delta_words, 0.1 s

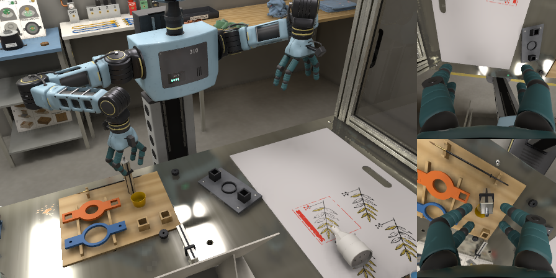R -275 653 815, 0 100 1, 65 0 76, 46, tips 19 -31 131, 19 31 131, -19 31 131, -19 -31 131. L 260 457 972, 0 100 0, -87 0 -49, 112, tips 19 66 131, 19 -66 131, -19 -66 131, -19 66 131. Base. Camera 794, -2 57 82, 100 4 0

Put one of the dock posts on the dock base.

R down 11 tipaway 0 open 1t500500499i500500500m500500500r500500500 L right 0 B500500500
